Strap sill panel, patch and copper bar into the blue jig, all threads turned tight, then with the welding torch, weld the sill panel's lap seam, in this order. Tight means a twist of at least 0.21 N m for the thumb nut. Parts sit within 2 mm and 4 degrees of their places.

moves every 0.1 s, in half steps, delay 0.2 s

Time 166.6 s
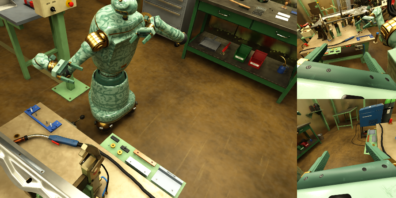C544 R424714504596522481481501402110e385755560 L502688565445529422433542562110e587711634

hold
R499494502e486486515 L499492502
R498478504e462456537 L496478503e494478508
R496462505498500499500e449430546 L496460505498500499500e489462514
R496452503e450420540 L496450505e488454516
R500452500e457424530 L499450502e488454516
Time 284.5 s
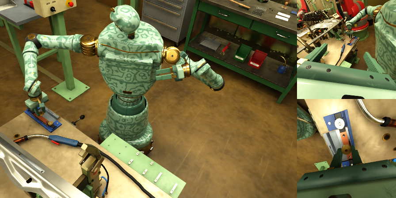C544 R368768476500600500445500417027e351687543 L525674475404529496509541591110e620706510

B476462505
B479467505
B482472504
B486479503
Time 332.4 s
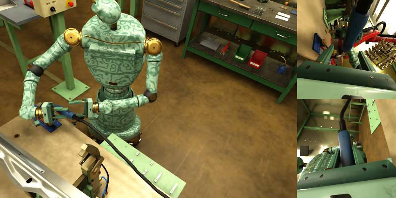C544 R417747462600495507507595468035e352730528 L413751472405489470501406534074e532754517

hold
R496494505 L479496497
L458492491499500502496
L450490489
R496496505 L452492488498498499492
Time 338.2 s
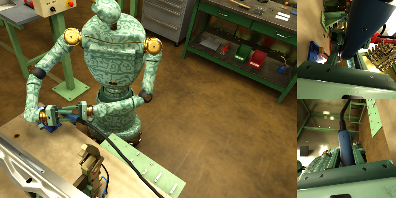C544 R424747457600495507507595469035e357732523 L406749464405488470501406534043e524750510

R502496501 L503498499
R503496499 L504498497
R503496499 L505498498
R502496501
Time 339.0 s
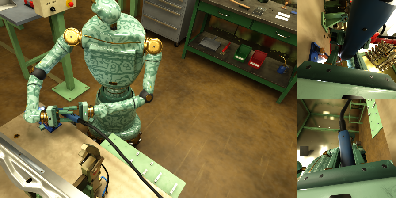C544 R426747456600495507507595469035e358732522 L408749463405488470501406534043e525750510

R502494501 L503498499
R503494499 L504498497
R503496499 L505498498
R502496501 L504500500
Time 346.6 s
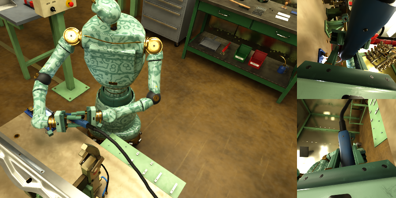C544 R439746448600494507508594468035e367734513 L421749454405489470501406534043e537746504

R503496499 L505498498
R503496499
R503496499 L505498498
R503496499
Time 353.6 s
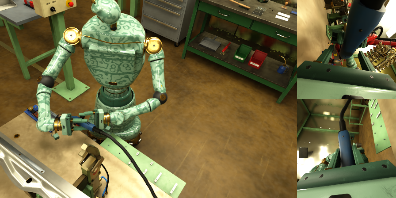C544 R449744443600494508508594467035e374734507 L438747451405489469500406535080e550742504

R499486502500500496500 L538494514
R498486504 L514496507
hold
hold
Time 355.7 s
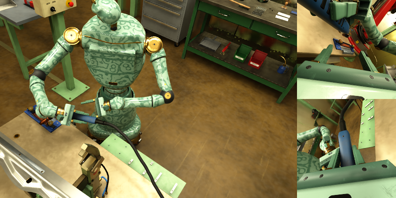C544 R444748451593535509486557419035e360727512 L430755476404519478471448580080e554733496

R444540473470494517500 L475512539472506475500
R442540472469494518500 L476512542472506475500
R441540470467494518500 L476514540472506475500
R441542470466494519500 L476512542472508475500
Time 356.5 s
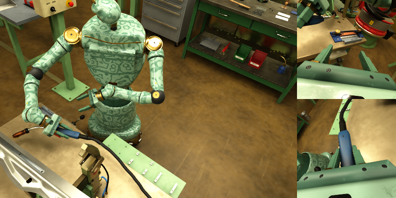C544 R422770438581558494484513402035e359724511 L420761491413541473469496595080e537726487

R495544502496498503500
L501498503500500500500
hold
R498496504 L499498502
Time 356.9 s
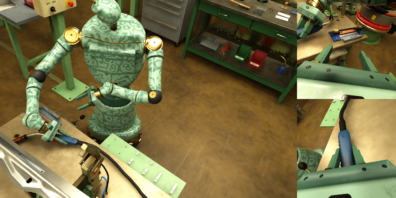C544 R420779437579560492483509402035e362727510 L419761493414542472469500595080e535725486

hold
hold
hold
hold
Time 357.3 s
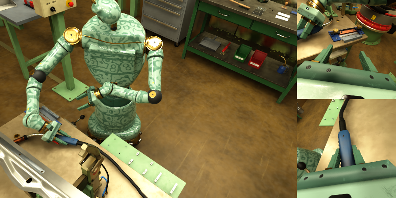C544 R420780437579561492483509402035e362727510 L419761493414542472469500595080e534725486

hold
R499496506
R502498510
R504500511500498500500
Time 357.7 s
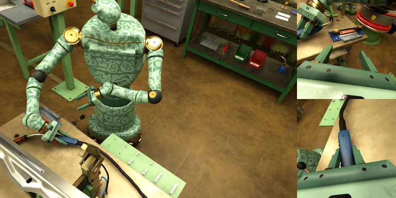C544 R420780437579561492483509402035e362727511 L419761493414542472469500595080e534725486

R505502513500498500500
R503502512499498502500
R504502511
R502502510
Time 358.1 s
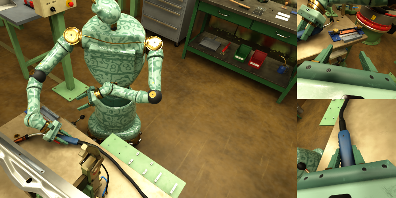C544 R422781439578561491483509402035e361727512 L419761493414542472469500595080e534725486

R502504510
R500506509500498500500
R498506508
R499508506
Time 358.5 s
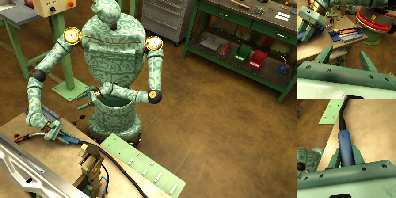C544 R422782440578563491483508402035e361728513 L419761493414542472469500595080e534725486

R499510506
R499510506
R498496504
R498496504503498499500
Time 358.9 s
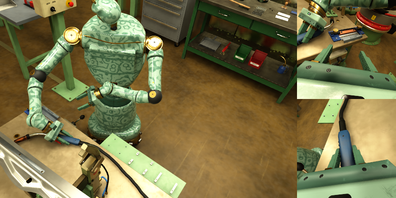C544 R422783440578562490482507402035e361728513 L419761493414542472469500595080e534725486

hold
hold
hold
hold
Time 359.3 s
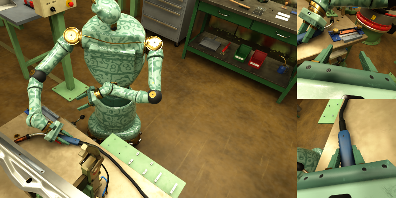C544 R422783440578562491482508402035e361728513 L419761493414542472469500595080e534725486

R499494502499500497500
hold
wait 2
R501500503500500500523
hold
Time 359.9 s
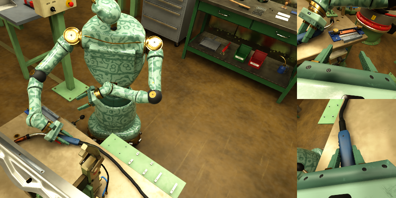C544 R422783439578562490482508402035e361728513 L419761493414542472469500595080e534725486

hold
hold
R499494502501498503500
R500472504501496503500
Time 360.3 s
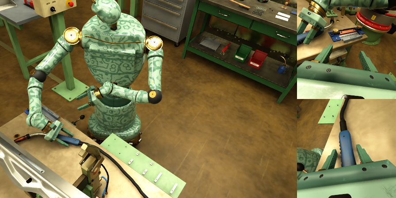C544 R422783440578562490482508402058e361728513 L419761493414542472469500595080e534725486

R497446505
R491424505
R483412503
R471412504
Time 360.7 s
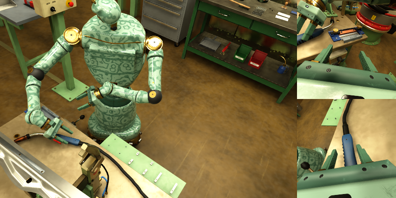C544 R421770440577563492483508402058e357724513 L419761493414542472469500595080e534725486

R464418505
R466432506
R473448505
R488472503
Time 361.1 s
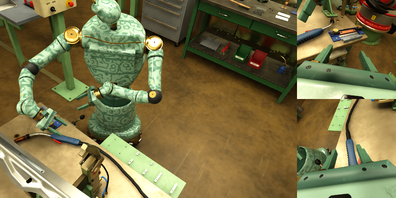C544 R414756441577563492483508402058e350716515 L419761493414542472469500595080e534725486

R497490501
hold
hold
hold
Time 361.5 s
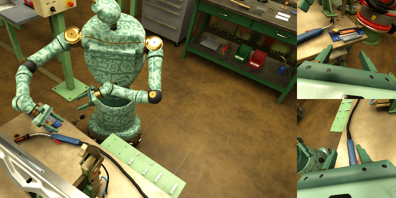C544 R413753441577563492484508402058e349714516 L419761493414542472469500595080e534725486

hold
hold
hold
hold
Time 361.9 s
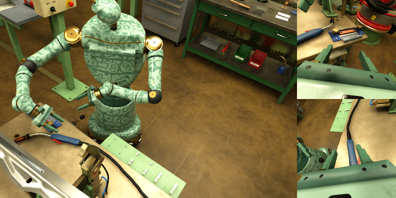C544 R413753441577563492484508402058e349714516 L419761493414542472469500595080e534725486

hold
hold
hold
hold
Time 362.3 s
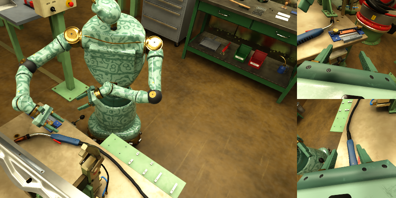C544 R413753441577563492484508402058e349714516 L419761493414542472469500595080e534725486

done
